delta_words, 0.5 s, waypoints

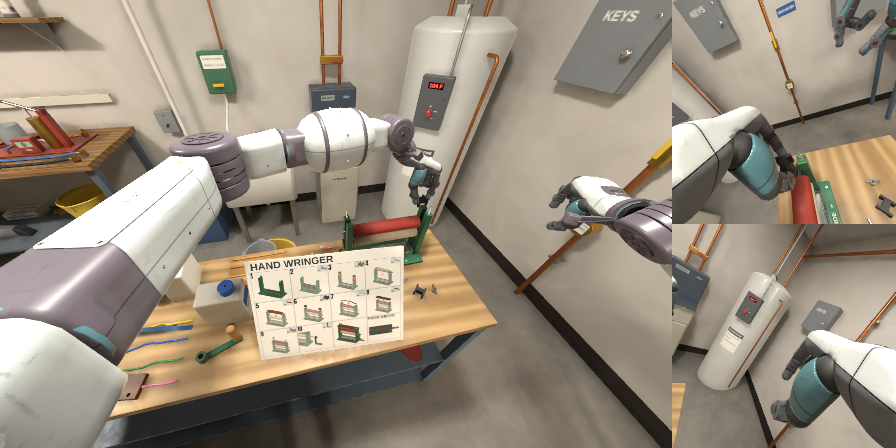R 556 372 427, 19 88 42, 36 -47 81, 23, tips 22 28 153, 22 89 155, 9 54 92. L 284 448 598, 8 98 -16, -90 0 -44, 14, tips 22 -35 153, 23 -83 154, 9 -56 79. Base. Camera 727, 0 69 72, 100 0 0

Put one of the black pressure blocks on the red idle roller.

R right 0 tipaway 0 open 1t500500500i500500500m500501500 L right 29 down 17 near 2 cw 4 close 14t502474492i504525492m500500500 B500500500
